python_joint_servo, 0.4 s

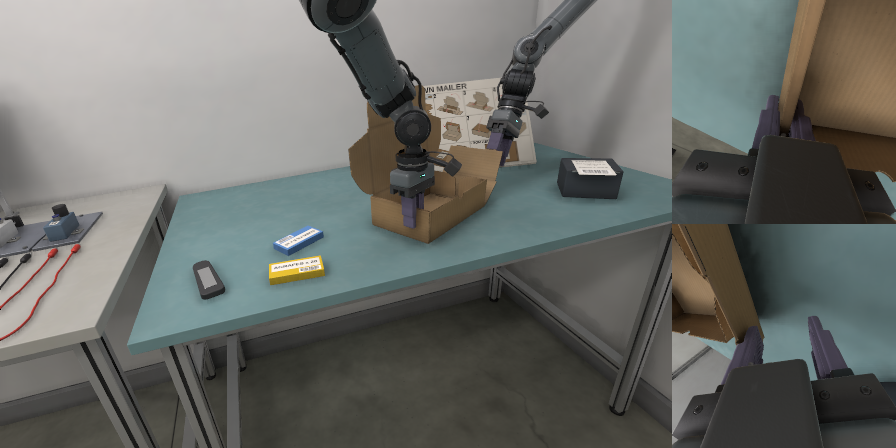R joints 44 57 -96 92 -31 1 113, 334 -246 90, 0 46 -89, 0 -89 -46, 52. L joints 49 25 -104 82 -53 -31 141, 337 124 46, -1 1 -100, 1 -100 -1, 14. Torso joints 658. Base. Camera -117 733 408, 69 -58 -43, -68 -73 -10
right.servo_j([0.765, 0.994, -1.681, 1.603, -0.550, 0.013, 1.974])
right.gripper.move(0.052)
left.servo_j([0.863, 0.436, -1.811, 1.430, -0.918, -0.547, 2.466])
left.gripper.move(0.014)
torso.move(0.658)
base.move(0.000, 0.000, 0.000)

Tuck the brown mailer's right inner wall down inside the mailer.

right.servo_j([0.716, 0.905, -1.638, 1.611, -0.488, 0.063, 2.008])
left.servo_j([0.862, 0.435, -1.811, 1.429, -0.915, -0.547, 2.465])
left.gripper.move(0.009)
